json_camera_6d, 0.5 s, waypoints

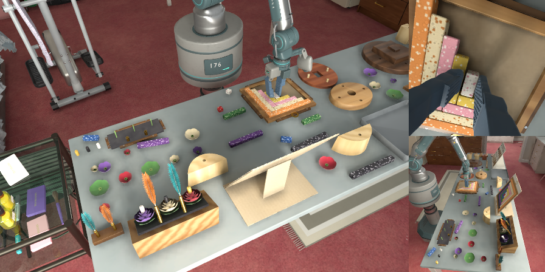R 307 -185 1297, 5 69 73, 91 -34 25, 22. Base. Camera 860, -5 -68 -73
{"arm": {"position": [0.307, -0.185, 1.297], "rotation": [-0.421, -0.644, 0.639, 0.905, -0.341, 0.253], "gripper": 0.022}, "base": [0.000, 0.000, 0.000]}

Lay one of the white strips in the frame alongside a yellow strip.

{"arm": {"position": [0.303, -0.184, 1.295], "rotation": [-0.421, -0.643, 0.639, 0.906, -0.339, 0.255], "gripper": 0.022}, "base": [0.000, 0.000, 0.000]}
